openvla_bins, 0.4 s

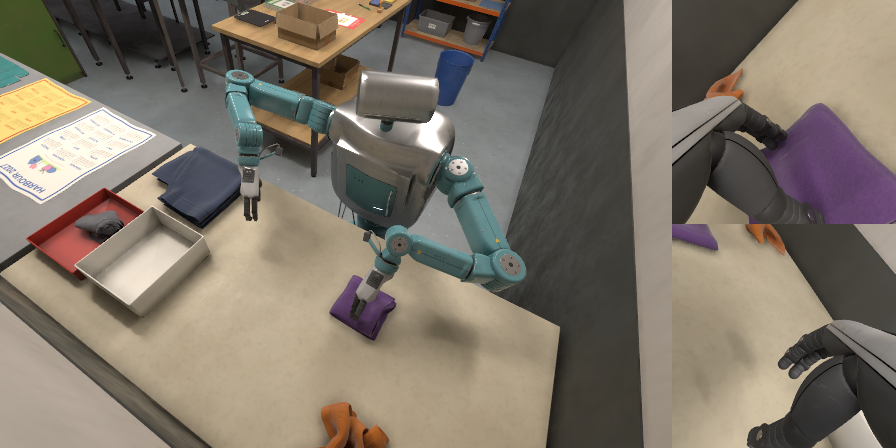R -254 -52 997, -7 64 76, -2 77 -64, 67, tips 15 6 124, 22 88 125, 4 88 126. L 77 223 906, -8 62 78, 53 -64 56, 82, tips 15 0 125, 21 -98 127, 4 -96 125. Base. Camera 1684, 7 -61 -79

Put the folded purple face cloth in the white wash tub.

128 128 128 128 128 128 180 128 128 128 128 128 128 128 128 128 128 130 130 128 128 128 222 128 127 128 129 127 128 128 128 128 128 128 128
